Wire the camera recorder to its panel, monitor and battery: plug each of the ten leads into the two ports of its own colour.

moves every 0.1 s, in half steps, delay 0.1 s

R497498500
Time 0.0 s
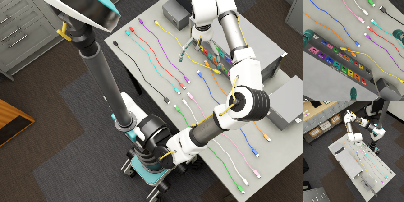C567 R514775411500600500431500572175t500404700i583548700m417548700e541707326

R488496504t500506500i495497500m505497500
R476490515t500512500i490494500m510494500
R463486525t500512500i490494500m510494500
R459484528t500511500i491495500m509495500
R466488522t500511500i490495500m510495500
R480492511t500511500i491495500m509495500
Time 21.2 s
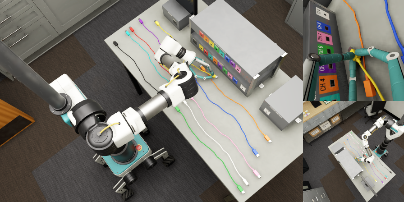C567 R529854425573560467446580525005t500497697i511503698m489505699e493765370

Rm527486487
R497496500
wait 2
R487488504499496499500
R477478509499490499500
R460468520499478499500
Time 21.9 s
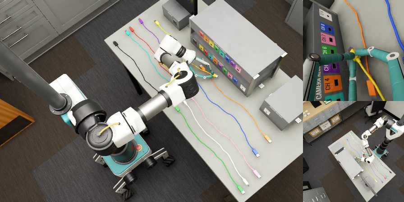C567 R528851426574559468446580524005t500497697i511504698m489504699e493764370

R449464528499464499500
R441470540500448497500
R435478548499434496500e510458490
R434484553499424496500e510458490
R434488555499420496500e518474476
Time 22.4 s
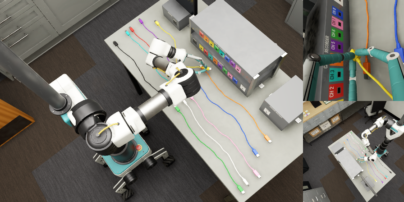C567 R518846435581558494442582504005t500497697i511504698m489504699e495756369

R435490557500420497500e531508452
R439492555503422497500e539540432
R459496555503432497500e538552428
R480504554503442497500e532556431
R503512548503458497500e524556439
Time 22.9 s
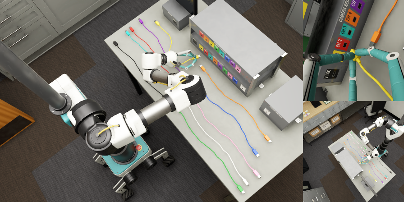C567 R505845451571556542452583472004t500497696i511504698m489504699e502762357

R518516538503474497500e515550453
R517512523501486499500e508534469
hold
hold
Ri473487488m527487488
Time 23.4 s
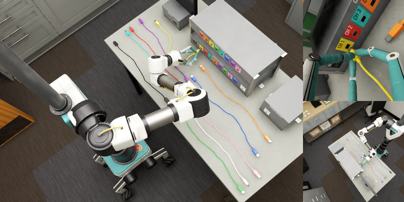C567 R508847457566555551456584467004t500497696i511504698m489504699e504768351

hold
R499498501
R501498501500496497500
R506498503500492494500
R509498506501492496500
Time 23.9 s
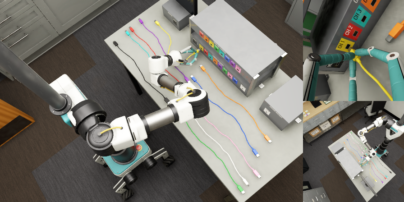C567 R508847457566554552457584466004t500497696i511504698m489504699e504768350

R510498507
R509498508
R507498507
R507498507
R506498506
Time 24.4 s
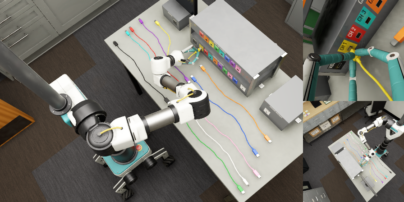C567 R510847459565553554459585466004t500497696i511504698m489505699e504768350

R507498507
R509498508
R513496510
R514496511t500513494i473486487m528487487
R513496510
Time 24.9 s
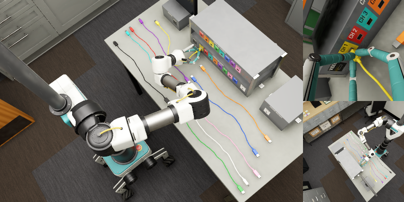C567 R512847460565554554459584465004t500499696i511505698m489505699e504768350

R516496510
Rt500511496i474486488
Rt500509497i473486487
hold
hold
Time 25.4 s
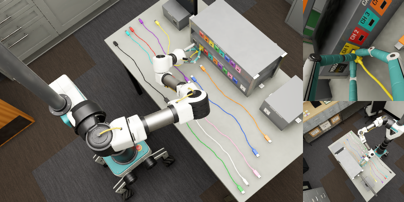C567 R512847460565554554459584465003t500501695i511504698m489505699e504768350

R504498504t500504498i486493494m515493494
R500500500t500501500i500500501m500500501
R496500499t500499500i501500500m499500500
R492502497t500498500i501501500m499501500
R490502496t500497500i501501499m499501499
R489502494500500497500t500497500i501502499m498502499
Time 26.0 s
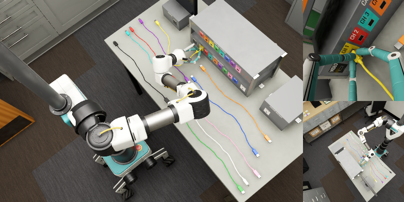C567 R512847460565553554459585466008t500498695i514505699m487506699e504768350

R484504490507502490500t500488502i505505500m495504500
R479508487514504483500t500490503i500501501m500501501e489550500
R473516485520506477500t500490504i501502501m499502501e482580496
R473518485520506477500t500502501i494497499m507497499e476592493
R479512490514506483500t500499501i499500500m502499500e482568493
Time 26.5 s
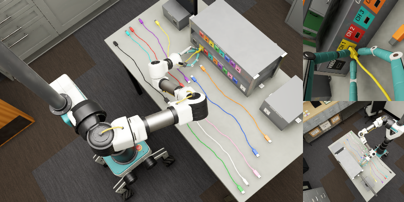C567 R508849457573539557470592476016t500487699i513507699m487507699e501779350

R487504496t500502499i497499499m504498499
Rt500506498i492496497m508495497
R497498500501500499500t500508498i490495497m509495497
Rt500498502i502501502m498501502
Rt500496502i504502502m497502502
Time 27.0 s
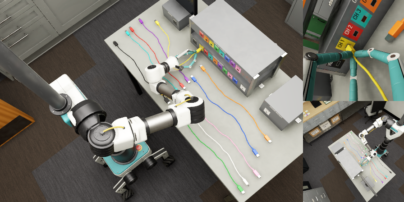C567 R507849457574535557472594479008t500489699i510506698m491505699e500784350

Rt500503499i496498499m505497499
Rt500508497i491495497m510494496
R501498501t500500501i501500501m500500501
R504496504t500499500i500500501m501499500
R510492507t500504499i494497498m506496498
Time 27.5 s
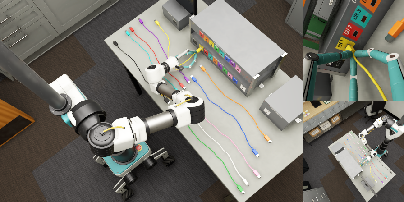C567 R508849457574535557472593479005t500491698i509505699m493504699e500784350

R513490510t500506498i492495497m509495497
R520488511t500506498i491494496m509494496
R525486514t500505499i490493496m511493496
R527488515t500506499i489492496m512492495
R530490515m512492495
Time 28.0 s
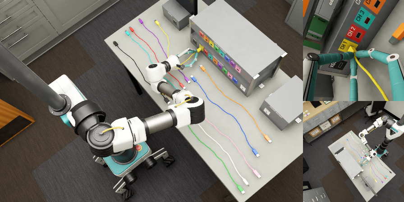C567 R509848458574536557471593478002t500497697i508508699m494506699e501782349

Ri488490495
R523492511t500501500i492492497m509493497
Rt500499500i493492497m507493497
hold
hold
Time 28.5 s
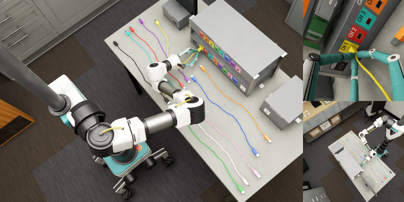C567 R510848459573537557471593478003t500498696i509509698m493507698e501782349

R507494504i493492498
R496498499t500495502i496494499m504495499
R492498497t500490503i501497500m498499500
R490496496t500487504i505500501m493502501
R490494496t500490502i506501501m493503501
R490494496
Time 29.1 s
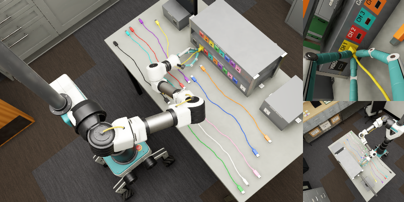C567 R509848458574536557472593479017t500484700i513507699m487507699e500783349

R489488494t500499500i502501500
R489478492500498500500t500498500i502502500m498502500
R486468489499494501500
R487462482497486503500t500498500e527460465
R491456469493474507500m499500500e541436436
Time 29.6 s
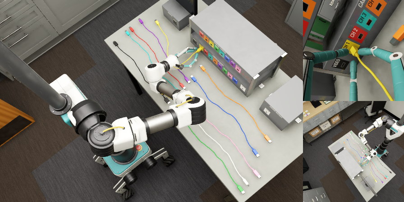C567 R507844456573536558472593478024t500482699i516510700m484510700e503780347

R498456453489460511500e552420394
R510464436482448516500e553426339
R518474425476438518500e542426310
R524484416475432517500e523436298
R525486415476428513500e507430315
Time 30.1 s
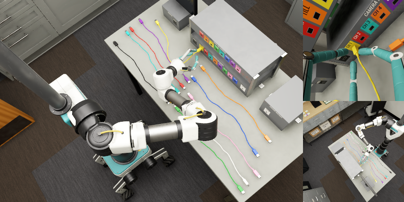C567 R508838444542552574475585454025t500481700i516510700m484509700e512764315

R527492414480424509500
R527492414483422506500
R528492415489422503500
R528492415493422501500
R528496415501424501500
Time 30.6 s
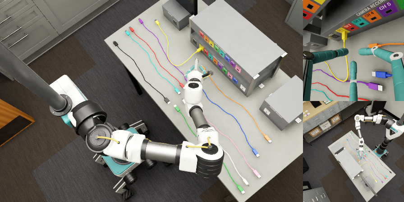C567 R510838427500562579500579438025t500481700i516510700m484509700e510749290

R528502415504424501500e490534462
R522516424506432503500e496562482
R520530435504440504500e499572501
R510538459503456506500e504558524
R503536480503472503500e506544528
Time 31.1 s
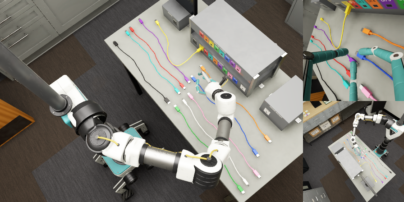C567 R514840411461559571529581449025t500481700i516510700m484509700e509758286

R497524494500486500500e504524521
hold
hold
hold
R487510513500498500500
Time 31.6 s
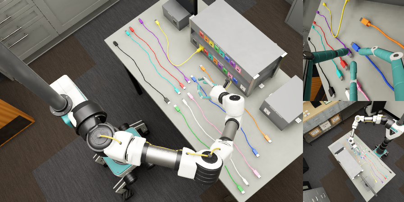C567 R514845409454558567533581452025t500481700i516510700m484509700e509761289

R476524530
R462542547
R455552557
R458548551499500499500
R468540541t500503500i498498500m502499500
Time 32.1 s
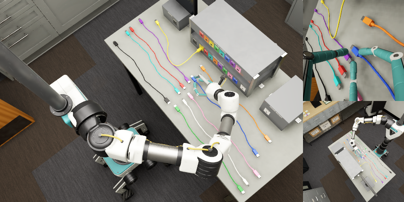C567 R507853418453558566533581452025t500481700i516510700m484509700e510766297

R482524524t500505499i493496498m507496498
R490514510500500500500t500502500i498498500m502499500
Rt500504500i496498500m504498500
Ri501501501m499501501
Rt500505500
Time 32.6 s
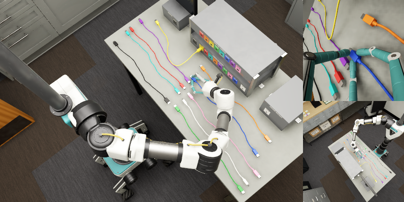C567 R505857420453559566534581452015t500488699i513506700m487506700e510769299

Rt500504498i492496497m508497497
Rt500511495i482491493m518491493
Rt500517492i473486487m527486487
Ri473487488m527487488
R497494500i473488487
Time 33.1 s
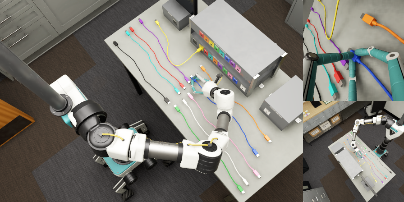C567 R505857420453559566534581452006t500495696i511503698m489504698e510769299

R497484500500504500500t500511496m527488488
R499468499500508500500e501480484
R503450494500520500500i472489488e498468462
R507436487500532500500m527489488
R523440474500550500500
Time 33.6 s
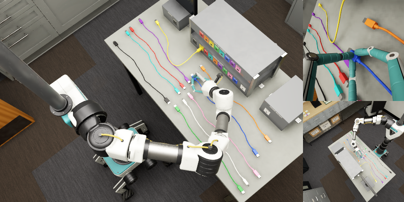C567 R506851420460559570528581448006t500495696i511503698m489504698e510764293

R537452466503562500500
R549466459503572500500
R554472457503576500500i472490487m528489487
R556474457503578500500
R555474459503580500500
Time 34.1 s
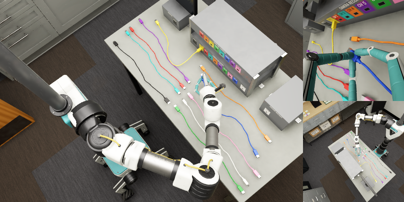C567 R520843412501558582499582442006t500495696i511503698m489504698e504760274

R555478462503580500500e480510460
R556484463501580499500
R558498464501580499500
R561508470500578497500t500510496i471491487m529490487
R561522484501570496500
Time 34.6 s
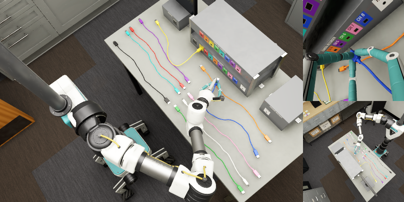C567 R536841404546557568467582454006t500495696i511503698m489504698e503764272

R562528500501560496500
R554532511500542497500
R541526518500526497500t500510497m529491487
R523518514499514499500
Ri470491487
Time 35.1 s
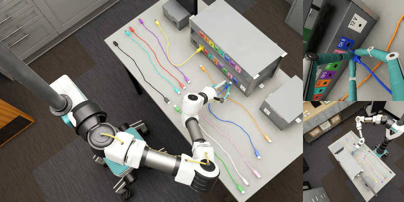C567 R548847404565555552456583466006t500495696i511503698m489504698e507770285

hold
hold
R497496500m530490487
Ri470491486
R499496501501500501500
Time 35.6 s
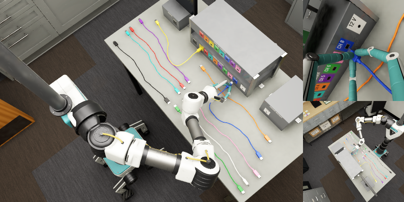C567 R548848404566556551456583466006t500495696i511503699m489504698e507770285

R504496504504504504500
R510496507504508507500
R511498508
R510498510
R509498508t500508497i469492486m530491486
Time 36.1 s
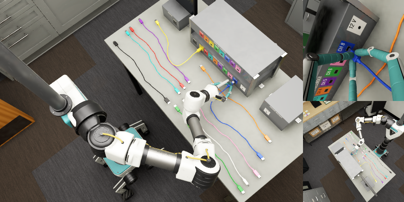C567 R550848405566557550452582469006t500495696i511503698m489504698e508770287

R507496507e503494506
R507496507e503494506
R504496507i470492486m530491487e503494506
R507498507m530491487
R509496508
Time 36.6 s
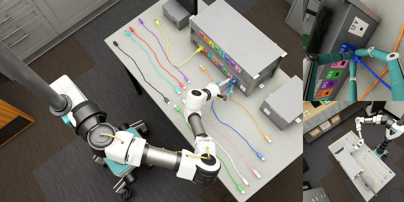C567 R552848407566557550452582469006t500496696i511504698m489505698e508769289

R510496510t500507498
R510496510
R513494510t500506498
R514494511
hold
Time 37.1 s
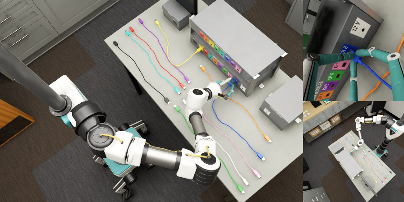C567 R553847407565557550452582469005t500497695i511506698m489507698e509769289

Rt500504499
hold
Ri469490486m530489486
hold
R507498507t500502499i479494492m520492492
R503498503t500501500i495498499m505498499
R499498501t500499500i501500500m500500501
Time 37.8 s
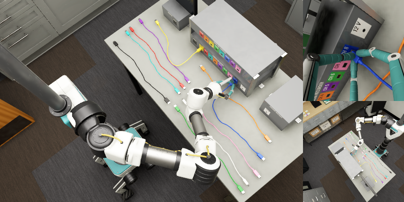C567 R553847408565557550452582469006t500498695i511507698m489508698e509769290

R496500499t500498500i501500500m499500500
R492500497t500497501i501501500m499500500
R489500494t500497501i501501500m499501500
R487500493501500496500t500495501i503502500m497503500
R482506490508498486500t500496500
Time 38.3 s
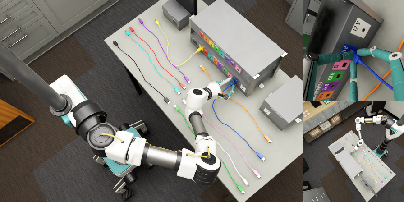C567 R552848407566556550452583469014t500493696i514508699m486509699e508769289

R475510486514498475500t500492503i498499501m502498500
R470516482518496467500t500499502i495497499m506495499
R472516483517496469500t500495502i501501500m499499500
R480512489511498477500t500498501i500500501m499500501
R487504496i500500501m499500501
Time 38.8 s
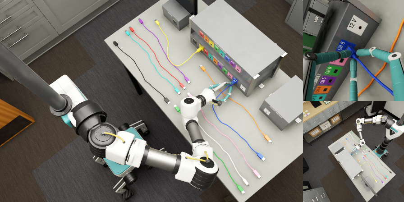C567 R548850404574537556470593478018t500486699i514508699m486508699e505779286

hold
Rt500503500i497499500m503499500
Rt500505500i495498500m505498500
Rt500501500i499499500m501500500
Rt500505498i493496497m507496497
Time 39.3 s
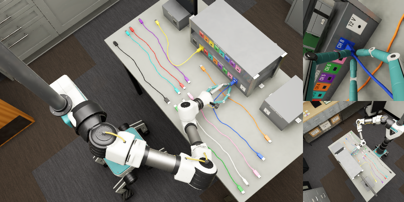C567 R548850404575536556472593479010t500489700i510506700m490506700e505779286

Rt500510496i488493495m513493495
R501496504t500514495i483490493m517490493
R506494506t500511497i488493495m511493496
R510492507500498500500t500511496i487492494m512493495
R516488510t500512496i485491494m514492494
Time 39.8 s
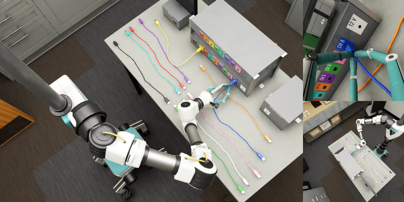C567 R548849404575536556472593479003t500492698i507505698m494504698e505779286

R523486514
R526486517
R527488518
R526486517
hold
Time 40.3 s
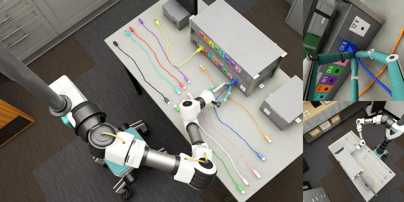C567 R550848405574536557471593478003t500496696i507508698m494508697e505778286

hold
hold
R509494506t500505498i486487494m513487495
R497496500t500499500i492490496m507491497e500496497
R493496496t500492502i502496499m497496500
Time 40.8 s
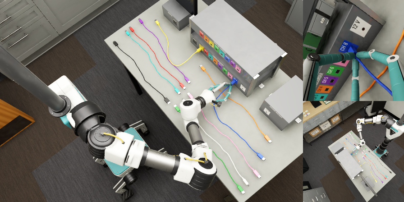C567 R550848405574537557471593478004t500496696i507508698m494508698e505778286

R492494497t500489503i507500501m492501502
R492492497t500489503i508501501m491502502
R490492496t500495501i506502501
R487488493i502501500m498501500
R487478490t500498500i502502500m498502500
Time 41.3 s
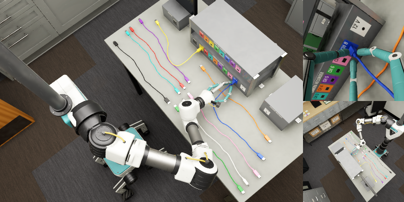C567 R549847404574536557472593478021t500484699i515508699m485508699e505778286

R484466487499494501500t500496500i502502500m498502500
R482458487497488503500t500497500
R477452486492478509500
R472454483486470514500
R460462477483460517500
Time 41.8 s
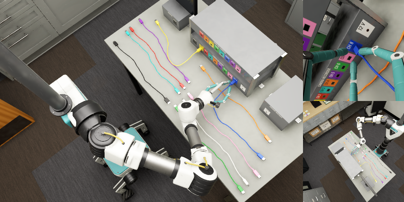C567 R545840402568540561471592473026t500480700i517510699m483510699e504770276

R449476472482450516500
R436486462483438514500
R426492452484428510500
R422492445489422506500
R421492444492420503500
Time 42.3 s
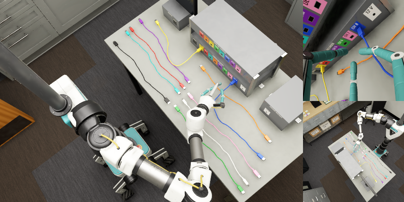C567 R531838395534554577478584450027t500480700i517510699m483510699e495760257

R421492444494420503500e465478453
R421494444496420501500e472494466
R421504441496420501500
R422508442497420500500
R432516452497426500500
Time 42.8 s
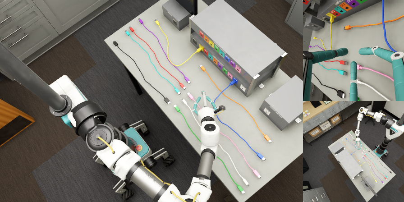C567 R511838383486557581510582444027t500480700i517510699m483510699e489757250

R443524463499436501500
R462532476499454501500
R476534487497468500500
R489524494
hold
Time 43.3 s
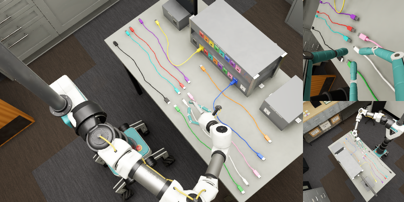C567 R500844376457558569531581451027t500480700i517510699m483510699e494759256

R497502500
hold
R496498501500500500500
R496500504
R489510514
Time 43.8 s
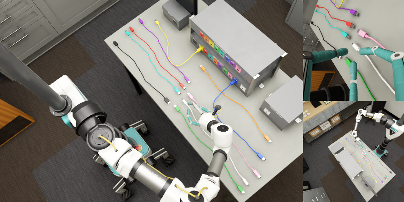C567 R499845376455559568532581451027t500480700i517510699m483510699e495759257

R477522528
R465540547
R458550557
R461550554e526522545
R470540541t500503500i498499500m502498500
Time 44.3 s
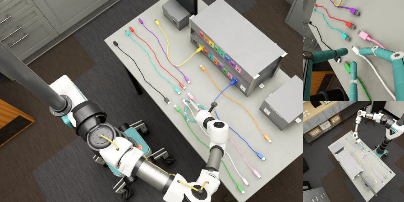C567 R494852384455558568532581451027t500480700i517510699m483510699e499763264

R482526521t500503499i497498499m503498499
R490512510t500509497i489494496m511494496
R496504501t500504500i497498500m503498500
Ri499499502m501499502
Rt500501502i504503502m496503502
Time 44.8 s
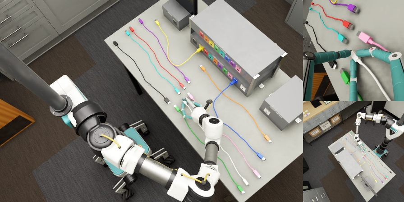C567 R491857388455558568532581451014t500487698i512506698m488506698e501765267

R497498500t500503501
Rt500505500
Rt500506497i490495497m510495497
Rt500513494i480489492m521489492
Rt500518491i472484487m529484487
